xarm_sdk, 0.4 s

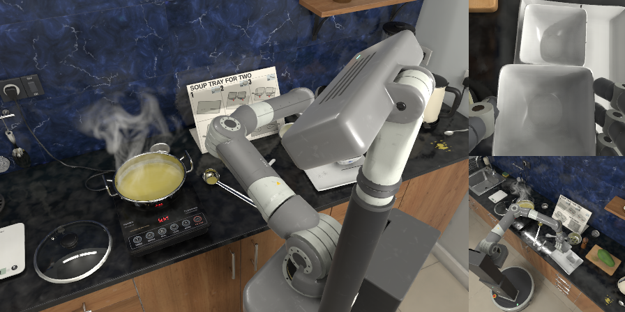R 375 -585 110, -21 -39 -90, -88 48 0, 95, tips 0 -63 176, 30 59 178, 0 56 178, -30 51 179. Base. Camera -147 517 1086, 50 -56 -66, -75 -66 -1
arm.set_servo_cartesian([374.9, -585.3, 110.3, 180.0, -26.5, -118.7])
arm.set_gripper_position(531)
arm.move_thumb(0.0, -62.5, 176.3)
arm.move_index(30.3, 58.6, 178.2)
arm.move_middle(0.0, 55.8, 178.5)
arm.move_ring(-30.3, 51.4, 178.5)
base.move(0.0, 0.0, 0.0)

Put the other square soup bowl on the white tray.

arm.set_servo_cartesian([369.0, -581.6, 97.8, 179.8, -27.3, -121.7])
arm.set_gripper_position(447)
arm.move_thumb(0.0, -49.8, 176.4)
arm.move_index(30.3, 47.5, 178.1)
arm.move_middle(0.0, 46.1, 178.2)
arm.move_ring(-30.3, 45.9, 178.4)
